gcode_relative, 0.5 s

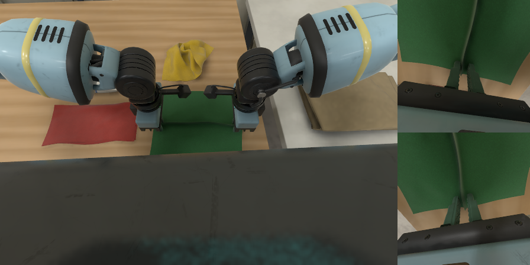R 396 -125 834, 1 -1 -100, 100 -5 1, 16. L 409 100 834, 1 0 -100, -100 5 -1, 16. Base. Head -3 66. Camera 166 -3 1303, 41 -2 -91, -5 -100 0

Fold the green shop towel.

T1 G91 G1 X-0.5 Y-0.3 Z0.5 A0.0 B0.0 C0.0 S7.3
T2 G91 G1 X0.8 Y0.0 Z0.1 A0.0 B0.5 C0.0 S7.2
